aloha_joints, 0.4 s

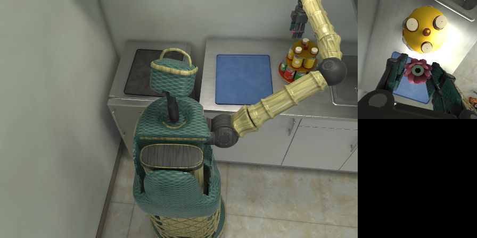R joints 157 58 24 84 -60 -91 93, 692 -618 338, 0 2 -100, -100 -8 0, 51. Torso joints 654. Base. Camera -721 -163 1602, 54 10 -83, 7 -99 -8
[2.744, 1.009, 0.420, 1.473, -1.040, -1.584, 1.626, 0.45, 0.654, 0.000, 0.000, 0.000]

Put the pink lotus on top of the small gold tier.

[2.704, 1.006, 0.413, 1.282, -1.064, -1.634, 1.489, 0.37, 0.655, 0.000, 0.000, 0.000]
